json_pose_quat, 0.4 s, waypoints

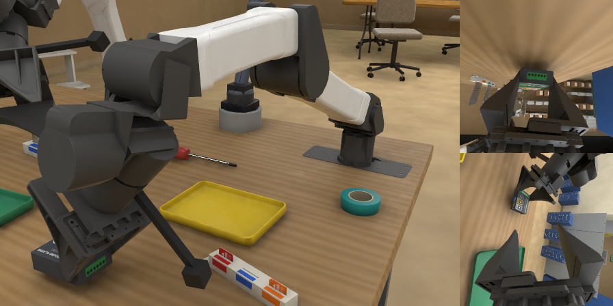R 530 20 168, 54 66 -53, 40 36 85, 75. L 594 158 30, 8 -68 -73, 100 3 8, 55. Camera 886 540 350, -78 -50 -37, -54 84 0
{"right": {"position": [0.530, 0.020, 0.168], "rotation": [0.143, 0.327, 0.811, 0.464], "gripper": 0.075}, "left": {"position": [0.594, 0.158, 0.030], "rotation": [0.286, 0.660, 0.657, -0.227], "gripper": 0.055}}

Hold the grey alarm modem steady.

{"left": {"position": [0.592, 0.158, 0.018], "rotation": [0.277, 0.659, 0.659, -0.234], "gripper": 0.045}}
